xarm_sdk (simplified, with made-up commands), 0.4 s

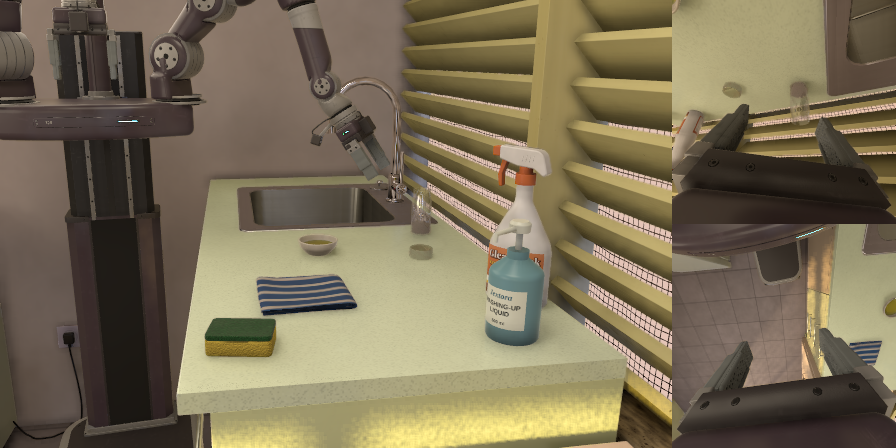R 286 6 1288, 0 0 -100, 0 100 0, 94. L 290 624 1072, 26 49 -83, -82 57 8, 94. Camera 1645 145 1315, -93 26 -26, 27 96 0
right.set_servo_cartesian([286.2, 6.0, 1288.0, -180.0, 0.0, 180.0])
right.set_gripper_position(850)
left.set_servo_cartesian([290.2, 623.9, 1072.4, 174.5, 33.4, -127.8])
left.set_gripper_position(850)

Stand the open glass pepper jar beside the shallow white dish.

right.set_servo_cartesian([286.2, 6.2, 1288.0, -179.9, 0.0, 180.0])
left.set_servo_cartesian([286.6, 690.8, 1024.1, 179.3, 43.9, -114.8])
